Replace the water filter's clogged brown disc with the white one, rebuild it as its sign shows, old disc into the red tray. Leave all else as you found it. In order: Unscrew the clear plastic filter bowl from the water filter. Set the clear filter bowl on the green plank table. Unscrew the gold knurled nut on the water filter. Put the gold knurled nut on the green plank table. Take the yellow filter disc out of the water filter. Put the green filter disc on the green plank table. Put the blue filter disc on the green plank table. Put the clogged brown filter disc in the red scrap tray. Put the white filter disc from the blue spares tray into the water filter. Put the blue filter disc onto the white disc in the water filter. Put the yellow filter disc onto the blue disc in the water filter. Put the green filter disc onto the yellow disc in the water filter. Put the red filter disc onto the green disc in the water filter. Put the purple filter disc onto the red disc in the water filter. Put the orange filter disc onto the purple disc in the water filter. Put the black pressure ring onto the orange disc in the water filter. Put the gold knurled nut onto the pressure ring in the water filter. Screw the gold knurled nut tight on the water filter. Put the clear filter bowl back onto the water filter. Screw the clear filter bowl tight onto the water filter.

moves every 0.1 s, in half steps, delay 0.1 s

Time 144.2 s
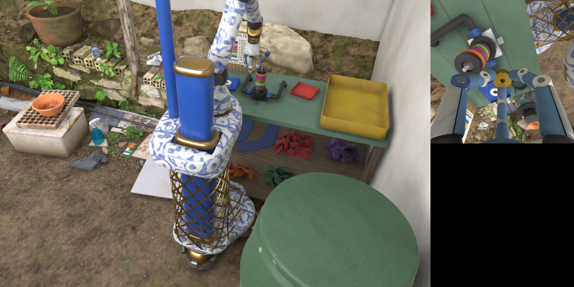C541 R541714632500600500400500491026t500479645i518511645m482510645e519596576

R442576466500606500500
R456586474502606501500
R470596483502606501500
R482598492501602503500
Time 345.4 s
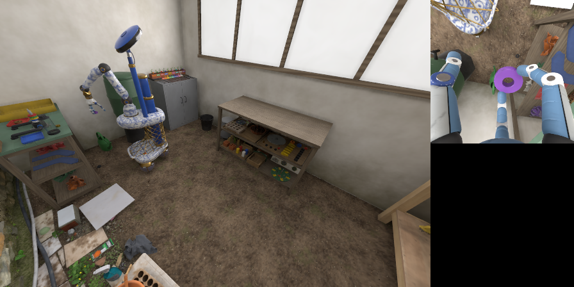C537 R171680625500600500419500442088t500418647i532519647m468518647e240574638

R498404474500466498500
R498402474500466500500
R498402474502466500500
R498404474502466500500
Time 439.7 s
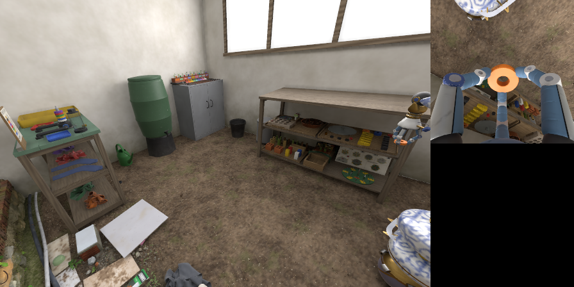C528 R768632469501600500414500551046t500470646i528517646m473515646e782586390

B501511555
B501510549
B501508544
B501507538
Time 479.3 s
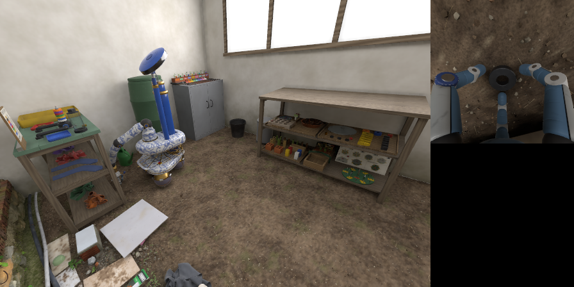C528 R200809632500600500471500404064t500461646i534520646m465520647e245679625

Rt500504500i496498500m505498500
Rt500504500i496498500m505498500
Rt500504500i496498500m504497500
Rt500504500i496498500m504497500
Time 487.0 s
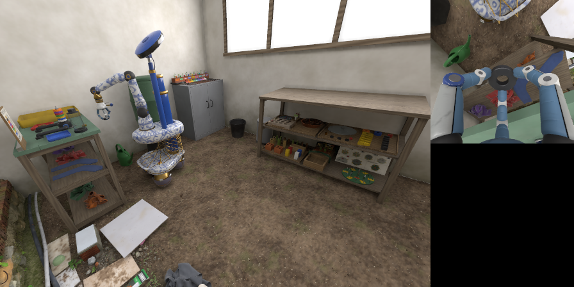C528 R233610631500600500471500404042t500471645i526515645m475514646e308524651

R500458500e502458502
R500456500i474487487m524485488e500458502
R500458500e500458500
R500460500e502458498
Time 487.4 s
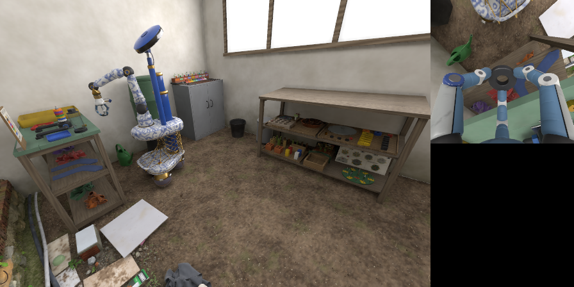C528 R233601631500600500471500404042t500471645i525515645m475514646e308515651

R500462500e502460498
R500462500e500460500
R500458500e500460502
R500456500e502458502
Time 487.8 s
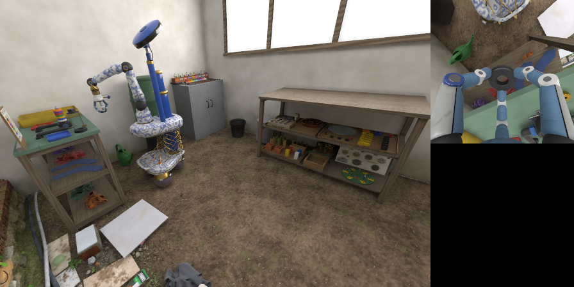C528 R233592631500600500472500404042t500471645i525515645m475514646e308506651

R500458500e502458500
R500462500e500458500
R500458500e500458500
R500458500i475485487e502458500
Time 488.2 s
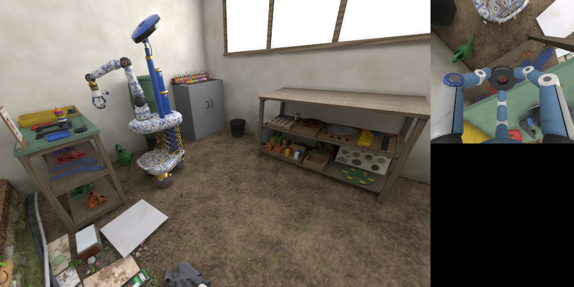C528 R233583631500600500472500404042t500471645i525515645m475514646e308497651

R500458500e502458500
R500460500e500458500
R500458500e500458500
R500458500e502458500
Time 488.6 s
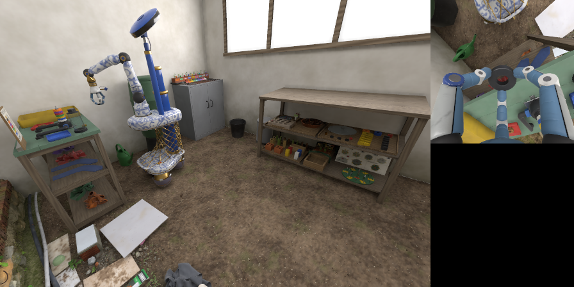C528 R233574631500600500472500404042t500471645i525515645m475514646e308488651

R500458500e502458500
R500456500e502458502
R498458500e500458500
R498460500e500458500
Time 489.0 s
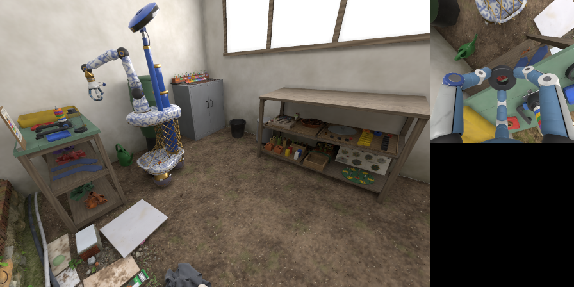C528 R233565631500600500471500404042t500471645i525515645m475514646e308479651

R500460500e502458500
R500458500e502458500
R500458500e502458500
R500458500e502458502
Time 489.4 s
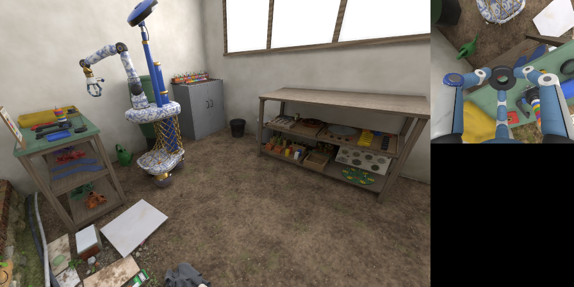C528 R233556631500600500472500404042t500471645i525515645m475514646e308469651

R500458500e502458500
R500464500e502458496
R500470500e499458492
R500476500i476485487m525486487e499468494
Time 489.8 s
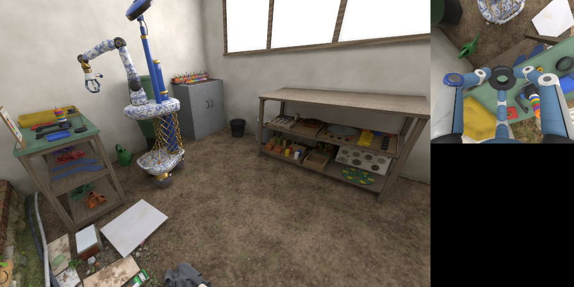C528 R233548631500600500471500404042t500471645i525515645m475514646e308460650

R500482500e502480500
R500488500e502490502
Re502496502
hold
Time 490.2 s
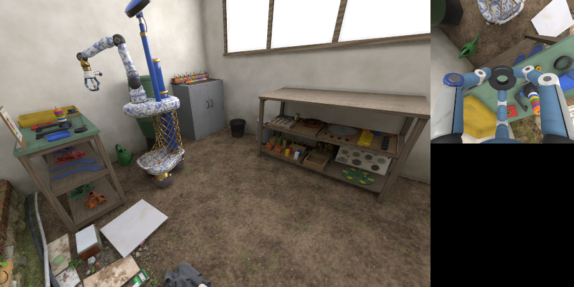C528 R233546631500600500471500404042t500471645i526515645m475514646e308457650

hold
hold
R500492500e502494502
R500478500e502480502
R500464500e500466502
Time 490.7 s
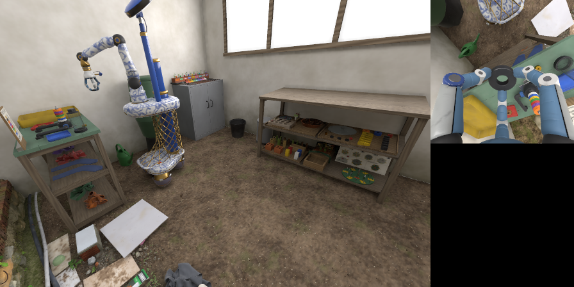C528 R233544631500600500471500404042t500471645i526515645m475514646e308456650

R500460500e500458500
R500464500e502460498
R500478500e502474498
Re502490500
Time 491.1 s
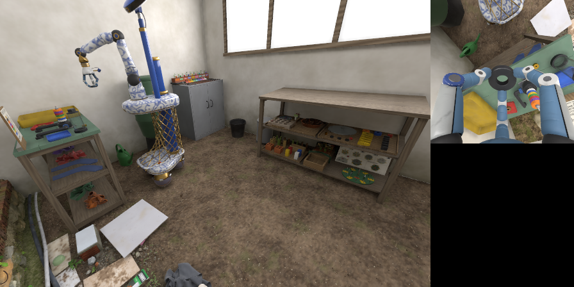C528 R233537631500600500471500404042t500471645i526515645m475514646e308448650

hold
hold
hold
hold
B505499500
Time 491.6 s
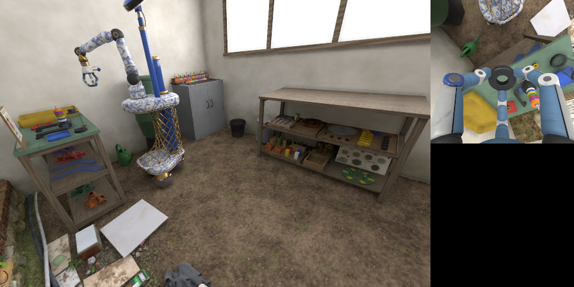C528 R233536631500600500471500404042t500471645i526515645m475514646e308448650

B513497500
B523496501
B531494501
B536493501
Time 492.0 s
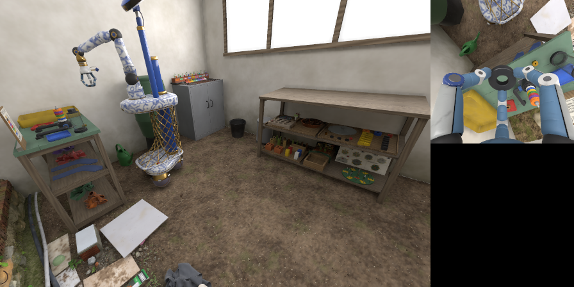C528 R227536627500600500472500404042t500471645i526515645m475514646e300448645

B539492502
B541492502
B541492501
B538493501
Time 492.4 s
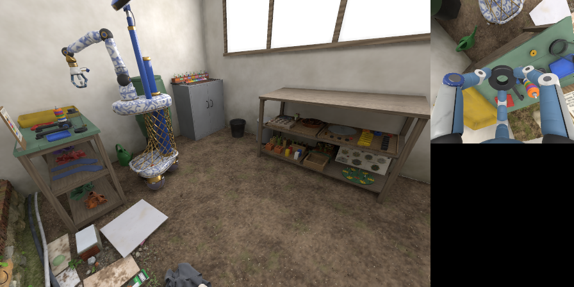C528 R212536617500600500472500404042t500471645i526515645m475514646e285448635

B532494501
B525495501
B517497501
R500498502 B508499500
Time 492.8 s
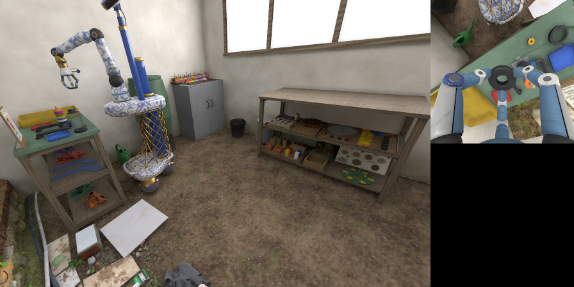C528 R201536609500600500472500404042t500471645i526515645m475514646e275448629

R502498502500500502500
hold
hold
hold
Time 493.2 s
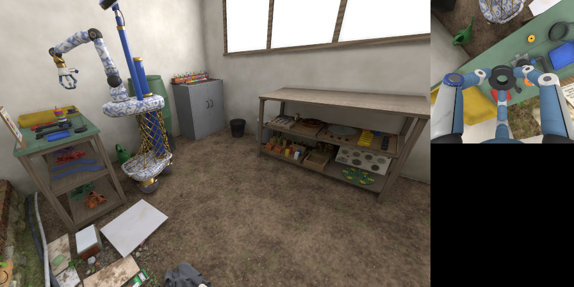C528 R200536609500600500472500404042t500471645i526515645m475514646e275448630

hold
hold
R488508479
R473516455
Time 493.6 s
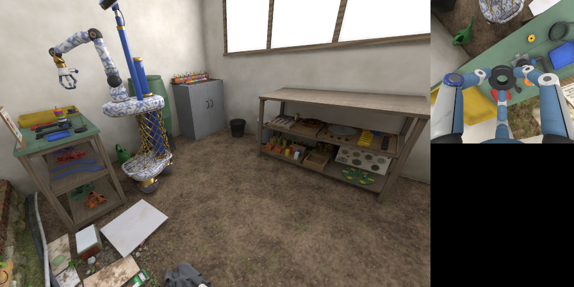C528 R199537607500600500472500404042t500471645i526515645m475514646e275448624

R459526430
R452532423
R447536419
R447536415
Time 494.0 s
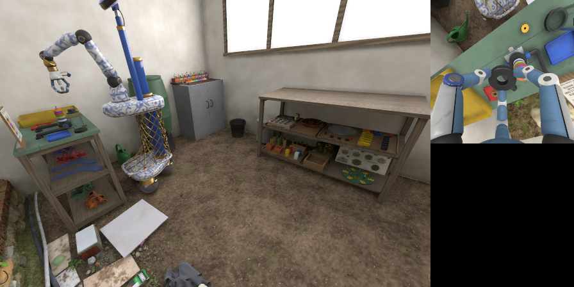C528 R189544591500600501472501404042t500471645i526515645m475514646e266456598

R449536413
R451534417e455550436
R459528430
R468520445
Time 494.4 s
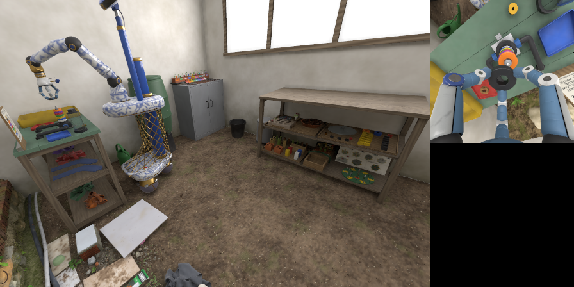C528 R179551574501600501472501404042t500471645i526515645m475514646e256466584

R483510470
R495502490
hold
hold
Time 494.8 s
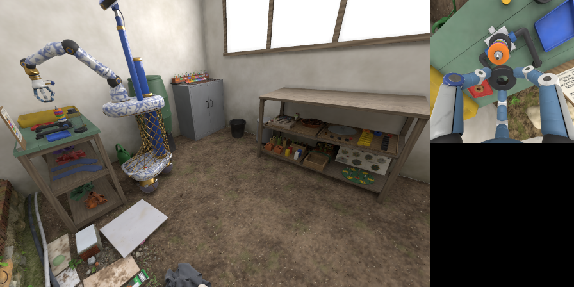C528 R177553570500600500472500404042t500471645i526515645m475514646e254469582

Ri475486487m524485487
hold
hold
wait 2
R513508511
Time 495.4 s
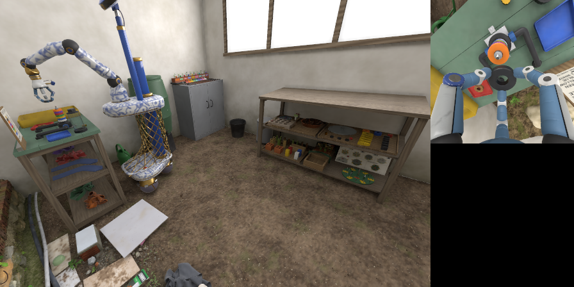C528 R177553570500600500472500404042t500471645i525515645m475514646e255468582

R524520518
R526526517
R520528514
R511526509
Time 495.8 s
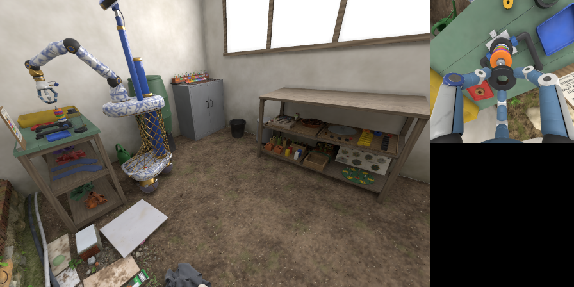C528 R181557573500600500472500404042t500471645i525515645m475514646e257466584

R504526504
R500530500
R500534500e492514485
R500530500
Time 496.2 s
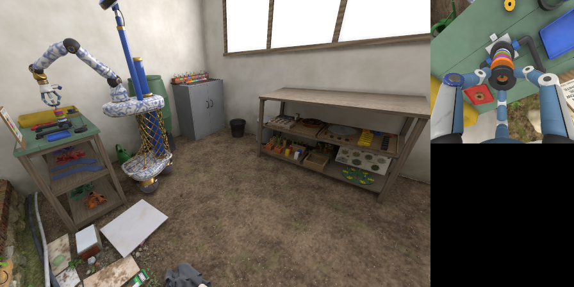C528 R182564574500600500472500404042t500471645i525515645m475514646e256468582

R500524500
hold
hold
hold
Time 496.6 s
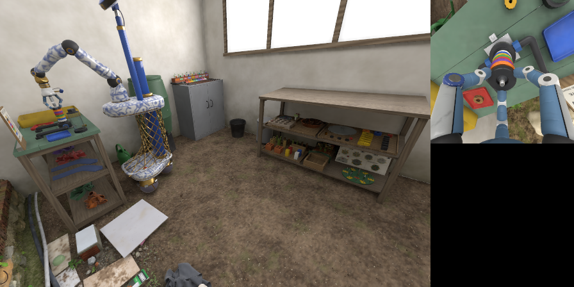C528 R182568574500600500472500404042t500471645i525515645m475514646e255469581

R500500500500496500500t500510497i487492495m513492495
R500500500500492500500t500501500i499500500m501500500
Rt500499500i501500500m499500500
Rt500499500i501501500m499501500
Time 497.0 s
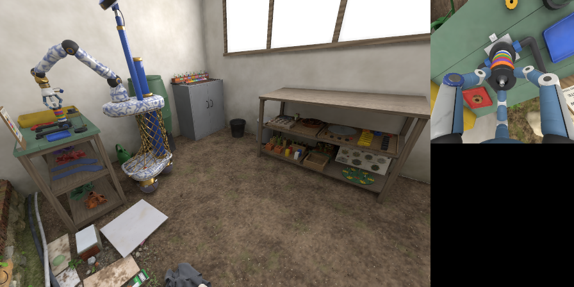C528 R182568574500600500475500403045t500470646i527516646m474514646e255469581

Rt500498500i501501500m499501500
R500496500t500498500i502501500m498501500
R500474500500498500500t500490500i508504500m491505500
R504452502500492500500t500489500i510505500m489506500
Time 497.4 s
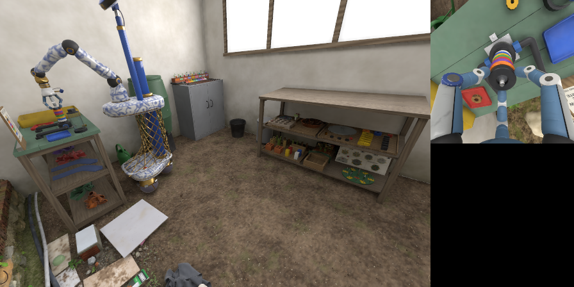C528 R182567574500600500476500403049t500467646i528517646m472516647e256468582

R527446505500478500500m491506500
R553454505500464498500
R577488508500460498500e553460541
R589522509500462500500
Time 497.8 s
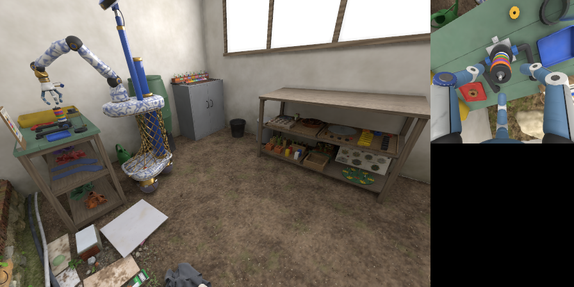C528 R190557575500600500495500400070t500457646i537521646m462522647e265460590

R593538508502464500500
R591544509502464498500
R583556507500464498500
R569570507500462498500
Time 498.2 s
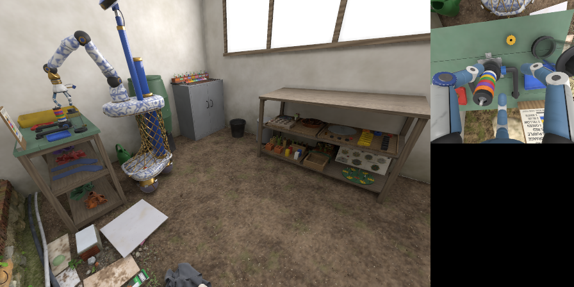C528 R210566577500600500522500403071t500457646i538522646m462522647e272454599

R549584505500460500500
R530592503500462500500
R514580501500470500500e465528453
R504560500500480500500e468526463
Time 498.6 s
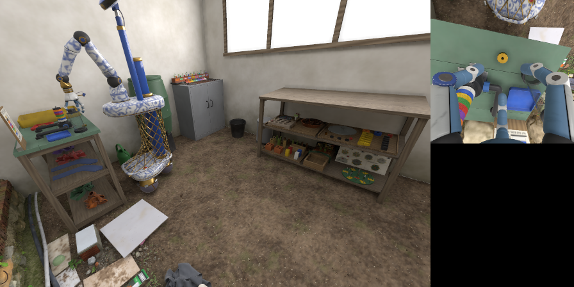C528 R220585578500600500549500413071t500457646i538522646m462522647e267458591

R502534500500490500500e478516482
Re492506497
hold
hold
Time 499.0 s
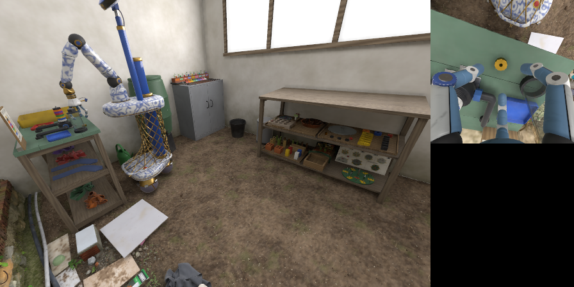C528 R220591578500600500555501416071t500457646i538522646m462522647e265460589

R498518500500510500500t500502501i498499501m502499500
R496538500500522498500t500508501i493496501m507496500
R494554501498532498500t500504500i495497500m506497499
R496560502498534500500t500517495i478487493m522487493
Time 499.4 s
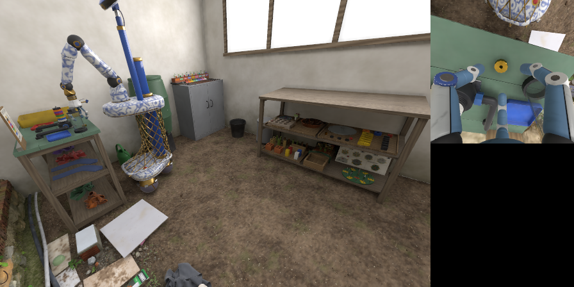C528 R219596578500600500545500411064t500461647i535520647m465520647e259465585

R498550502500524502500t500503500i497499500m502499500
R500534500t500507499i492495498m507496499
R500524500500502500500t500496502i506504503m494503503
R498518500t500498501e485512493
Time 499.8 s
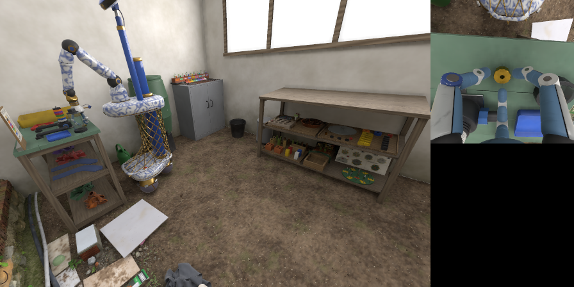C528 R219606578500600500532500405044t500469646i525514645m474515645e253470581

R500510500e493508495
Re498502498
hold
R500500500
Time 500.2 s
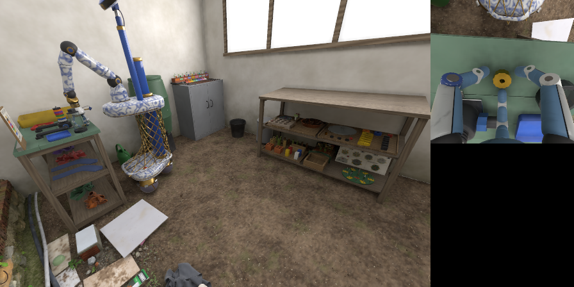C528 R219608578500600500532500405051t500466646i529517647m471516646e252471580

hold
hold
Rt500505500i495497500m504498500
Rt500511500i490494500m509495500
Rt500512500i490494500m510494500
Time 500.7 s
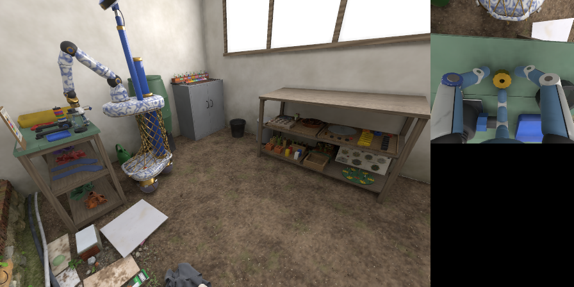C528 R219608578500600500532500405043t500471647i525515647m474515646e252471580

Rt500512500i490494500m510494500
Rt500503499i496497498m504498499
Rt500508496i489493494m511494494
Rt500515492i481489489m519489489
